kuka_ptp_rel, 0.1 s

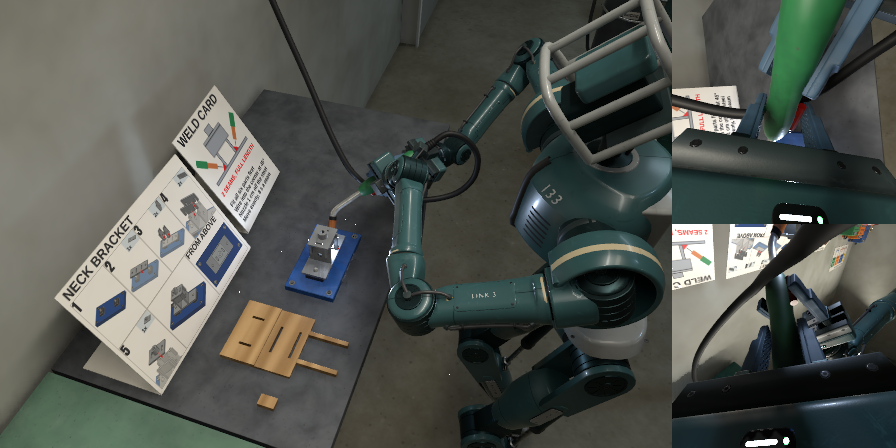R joints 20 85 -64 126 67 42 -25, 405 -221 169, 73 65 19, -60 75 -27, 34. L joints 71 3 -78 96 -130 63 -40, 441 -197 147, 34 -61 -71, -60 44 -67, 43. Torso joints 409. Base. Camera 386 867 1117, 10 -68 -72, -99 -12 -2

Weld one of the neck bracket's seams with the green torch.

R: PTP_REL {A1 0.04, A2 -0.09, A3 0.04, A4 -0.11, A5 -0.04, A6 -0.07, A7 0.08}
R: GRIP(24.3)
L: GRIP(38.0)
